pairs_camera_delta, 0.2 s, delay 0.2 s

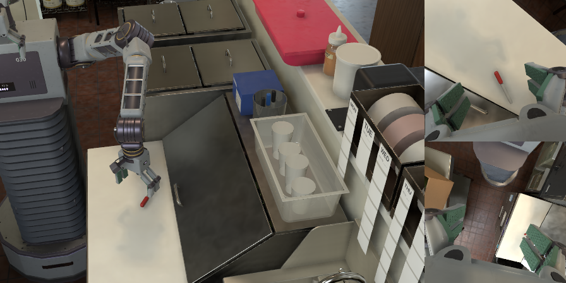R -637 -256 1613, 0 77 63, 98 -12 14, 112. L -239 143 1709, 0 77 64, -87 -32 39, 112. Camera 1298, 0 -77 -63

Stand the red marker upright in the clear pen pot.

R: position x=+0 y=-1 z=+0 rotation rx=+0.0 ry=+0.0 rz=-0.1 | L: position x=+2 y=+30 z=+11 rotation rx=-0.4 ry=-6.5 rz=-5.8
